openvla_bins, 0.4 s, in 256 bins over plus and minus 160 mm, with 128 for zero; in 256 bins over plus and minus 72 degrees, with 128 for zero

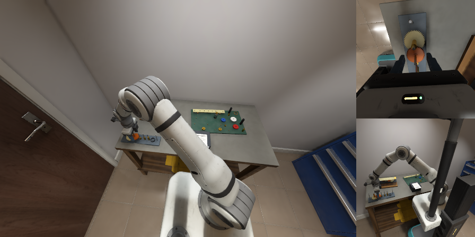R -293 110 797, 0 63 77, 11 -77 63, 58. Base. Head 8 51. Camera 746, 0 -63 -77

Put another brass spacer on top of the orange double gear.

173 101 100 128 128 128 135 128 128 128 128 128
